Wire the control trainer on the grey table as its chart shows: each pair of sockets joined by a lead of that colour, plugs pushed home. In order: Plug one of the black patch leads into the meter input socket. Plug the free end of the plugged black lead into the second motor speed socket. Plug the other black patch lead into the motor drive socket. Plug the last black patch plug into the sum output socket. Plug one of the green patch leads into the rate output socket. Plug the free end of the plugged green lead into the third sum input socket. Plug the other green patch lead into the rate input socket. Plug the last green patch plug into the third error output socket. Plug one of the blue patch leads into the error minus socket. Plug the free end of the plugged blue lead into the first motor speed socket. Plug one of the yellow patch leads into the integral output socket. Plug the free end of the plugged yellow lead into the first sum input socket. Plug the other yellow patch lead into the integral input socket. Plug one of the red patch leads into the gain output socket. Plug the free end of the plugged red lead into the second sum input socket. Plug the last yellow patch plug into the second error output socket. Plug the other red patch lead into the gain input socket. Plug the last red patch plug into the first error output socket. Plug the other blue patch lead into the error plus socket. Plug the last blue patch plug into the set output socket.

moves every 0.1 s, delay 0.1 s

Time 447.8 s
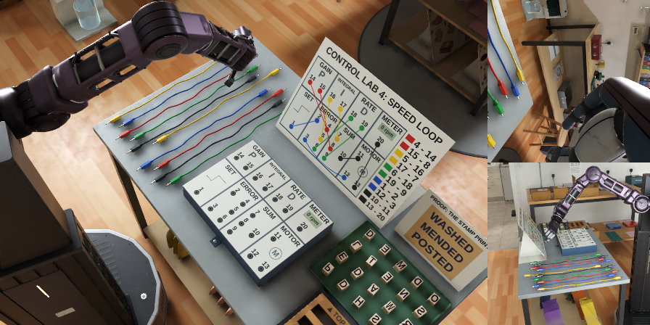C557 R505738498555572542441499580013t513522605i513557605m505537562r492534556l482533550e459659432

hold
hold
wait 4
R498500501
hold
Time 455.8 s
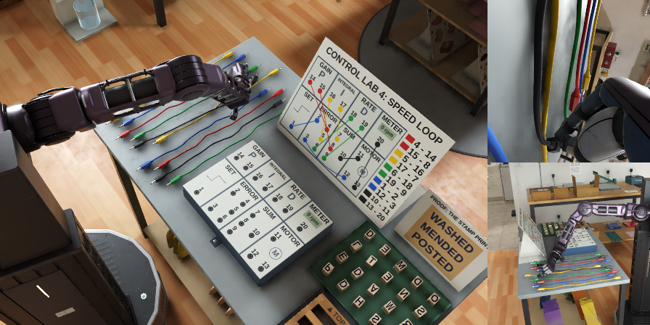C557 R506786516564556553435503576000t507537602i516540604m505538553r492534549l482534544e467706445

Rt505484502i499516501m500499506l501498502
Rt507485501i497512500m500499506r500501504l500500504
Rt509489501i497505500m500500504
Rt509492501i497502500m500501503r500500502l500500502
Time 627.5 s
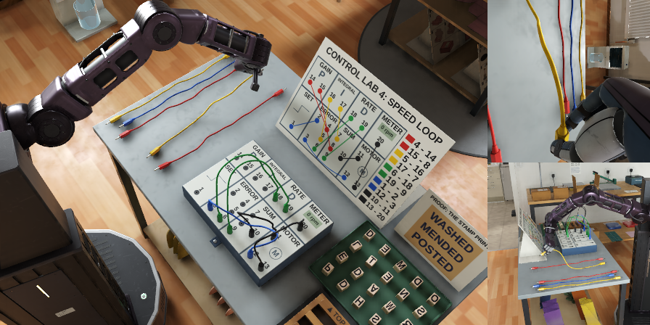C557 R508759496549581533417533544002t513529604i513548605m506537553r492536547l482535543e453681460

R493490461479485498500
R497493462480485497500e491499510
R499495464481485496500e492502511
R502496465481485495500
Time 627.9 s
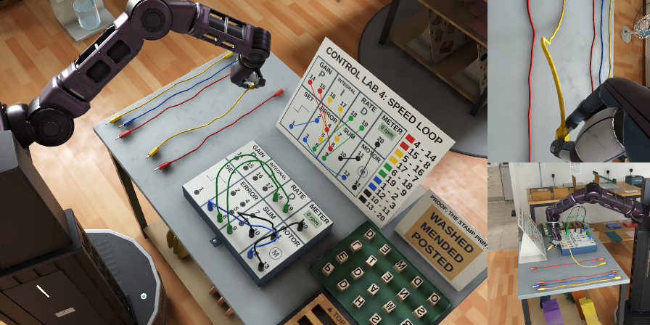C557 R506755480546587520411544515002t513529604i513548605m506537552r492536547l482535543e448677463

R505497466482486494500
R507498467483486493500
R508500468484486493500
R508500468485486494500
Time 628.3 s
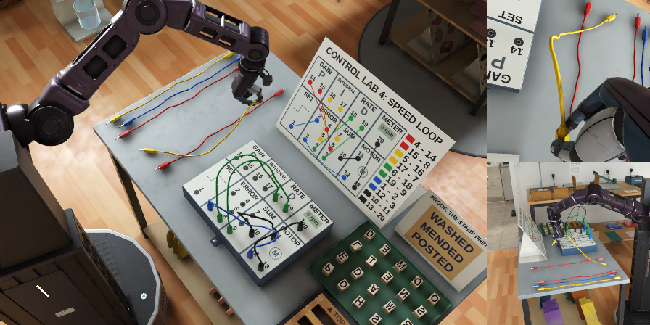C557 R509755466551586508415551485002t513529604i513548605m506537552r492536547l482535543e446677466

R509500467485486495500
R509499466484486497500e500510507
R508499463483486498500
R506499460482487500500t501511496i502489496
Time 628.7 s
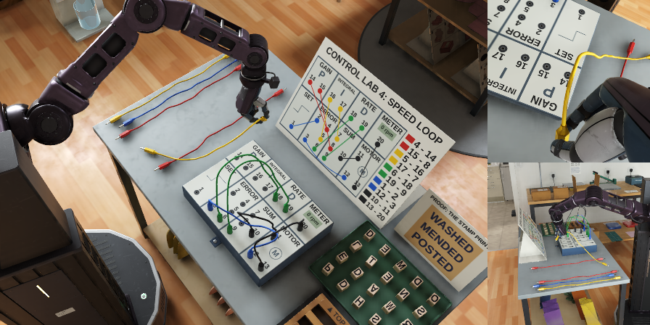C557 R512755452554584500424549457002t513529604i513549605m506537552r492536547l482535543e445679468

R504500457480488502500t501510497i502490497
R502502455480489503500t500511496i502489496
R500504455481491504500t500512496i502487495
R499506458482493505500t500513496i502486495
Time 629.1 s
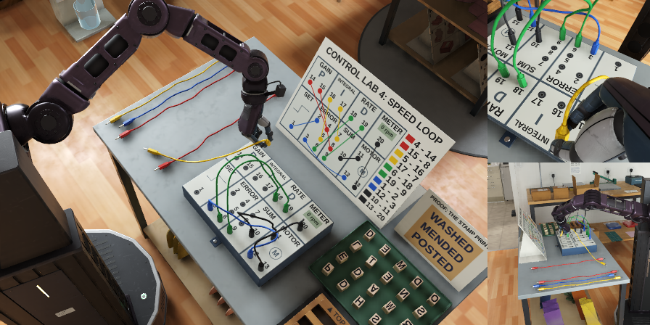C557 R514755433552584487432531433002t514529604i513549606m506537552r492536547l482535543e446684470

R498509463483496505500
R498510469485498505500
R497511475488499505500t500511496i502487495e512515493
R497511480491501505500t500507498i502491497e512511490
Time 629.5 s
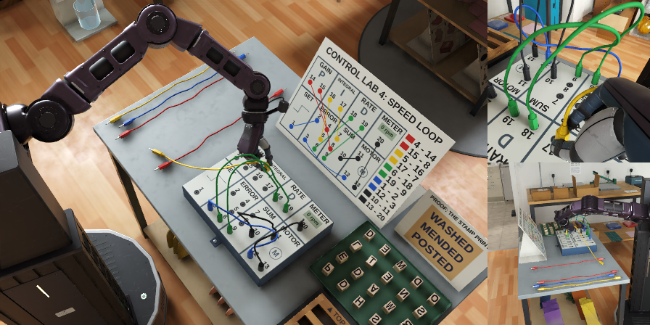C557 R513759418546584471435510425001t514529604i513549606m506537552r492536547l482535543e450691469

R497510487494502503500t499505499i501492498m500500501r500500501e511509491
R498508493496502502500m500500502l500500501
R499506497498501501500r500500501
R499504499t500507498r500500501
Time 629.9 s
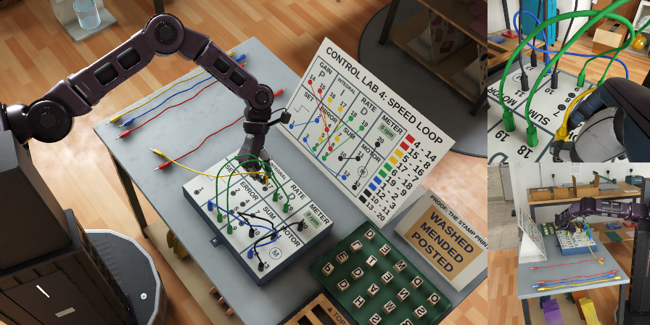C557 R513764413541583463433500426003t513528605i513548606m506537554r492536548l482535544e454695466

R498502500
R498500500500500500500
hold
hold
hold
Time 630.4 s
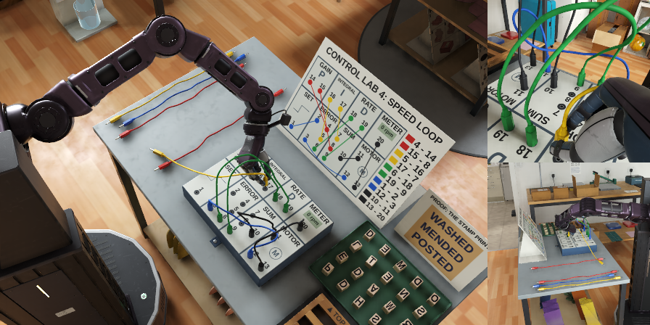C557 R512764413541583463433500426003t513528605i513548606m506537554r492536549l482535544e454695466

hold
R499501500500500501500
R499502500499500502500
R499504500499500502500
R499504500500500502500
R498505500500500502500
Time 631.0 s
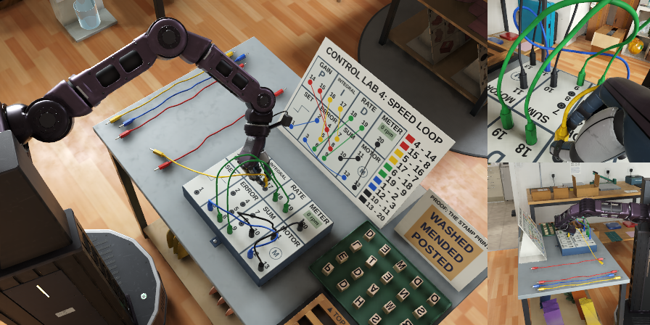C557 R512766413539584462433498426003t513528605i513548606m506537554r492536549l482535544e455696465

R498505500
R499505500e504502495
R499504500e504500494
R499503500e503499495
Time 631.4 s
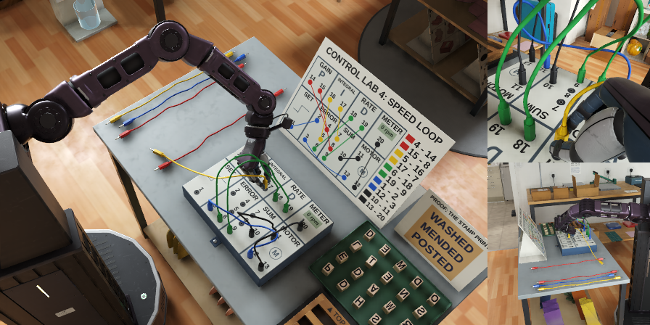C557 R512768413538584462433497426002t514528605i513548606m506537554r492536549l482535544e456697464

R499499500t499509497i502489496e501502500
Rt499510497r500500499
Rm500500499l500500499
hold
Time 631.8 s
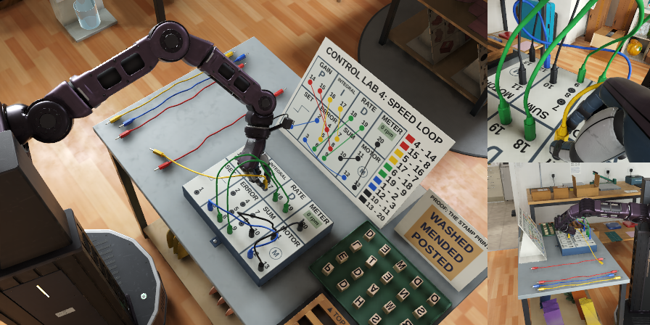C557 R512768413538584462433497426002t514528605i513548606m506537554r492536548l482535544e456697464

hold
hold
R499500500501500501500t500509498i501492498
R500501500502500502500t500513496i502487495
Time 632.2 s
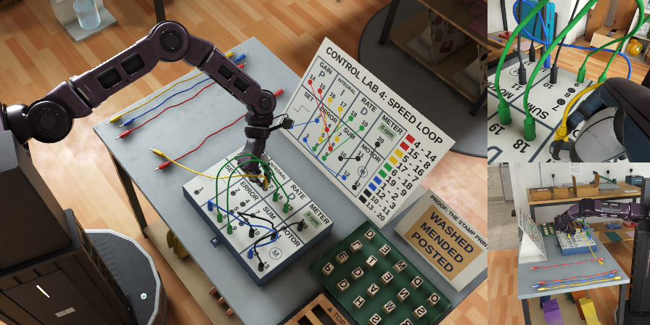C557 R512768413538585462433497426002t514528605i513548606m506537553r492536548l481535543e456697464

R500502500502500502500t501519493i503480492
R501504501502500503500t502524490i505475488
R501506502502500502500t502528487i505471484
R501508502t503532484i505468481r500501499
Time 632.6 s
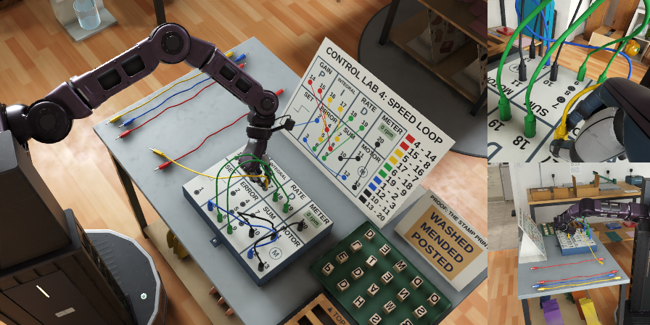C557 R513768413535587464433496426001t514529604i514548606m506537553r492536548l481535543e457697463

R502509502t504535481i507465477
R502511503t504538477i508462473
R502513503t505539475i509461471
R502514503t505538476i509460471m500501499
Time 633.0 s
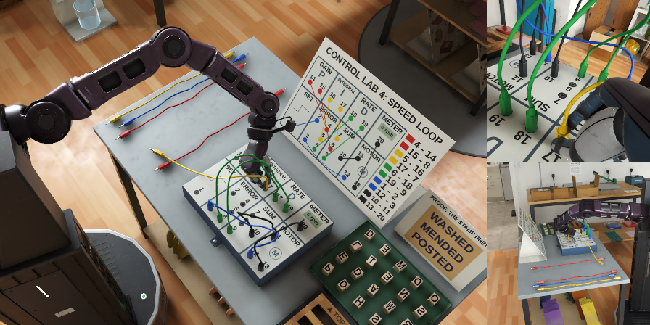C557 R513770414535587465433497426000t514532604i514549606m506537553r492537547l481535543e458699461

hold
hold
Rt504533479
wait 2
R499505499t501518491i504474489
R498503498t500499500i500499500
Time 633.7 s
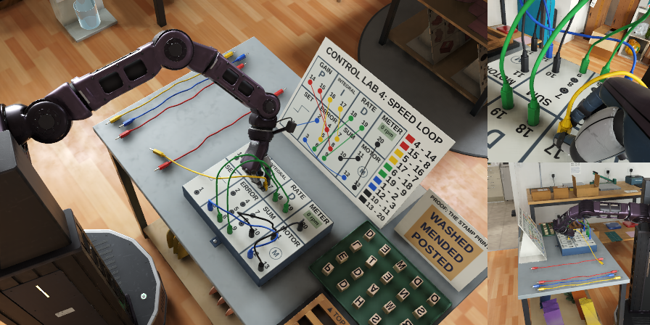C557 R514772414535587464433496426000t515536603i513553607m506538553r492537547l481535543e459700461

R497501498t500498500i500502500
R497499497t500497500i499505500
Rt499492500i499508499m500500502r500500501l500500501
Rt498490501i499505499m500499506r500498505l500499503
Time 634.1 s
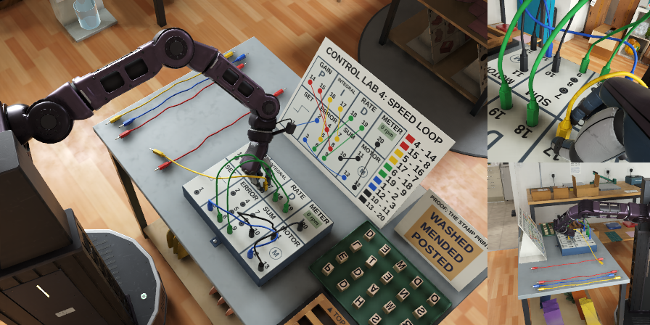C557 R513772414534587465433497426005t515530603i513556607m506538553r492537547l481535543e458699461

Rt498490501i500501499m499498506r500499503
Rt499496501i500498499m499499506r500498505l501499504
Rm500500502r500499504
Rm500500502r500499504l500500502
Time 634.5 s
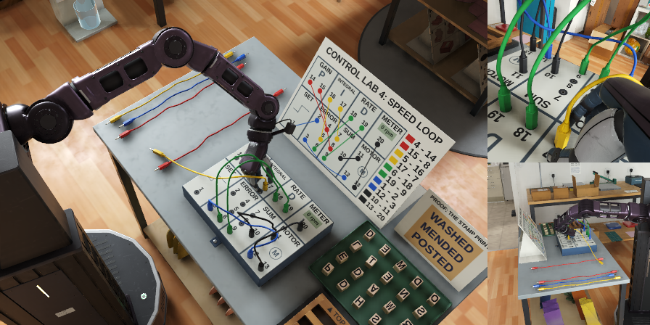C557 R513772413534587465433497426014t513521604i513558605m505537560r492534553l482533548e458699461

R498498500i500499500m500500502l500500501
R496491502503499500500l500500501
R493482505507497500500l501499502
R485472509513493502500m500500501
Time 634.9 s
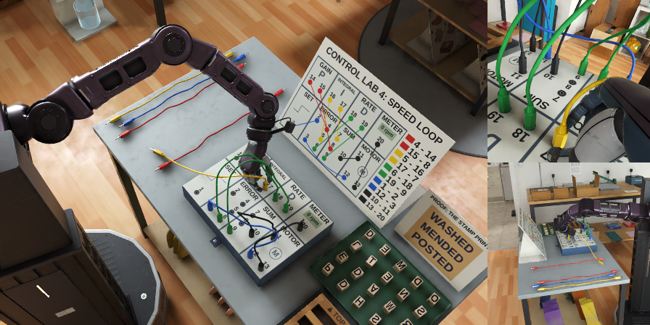C557 R512768414535589470434500425013t513521605i513558605m505536562r492534555l482533549e456695463

R475465513519490504500
R464466516523489509500
R455473518524488515500
R448484521522489519500
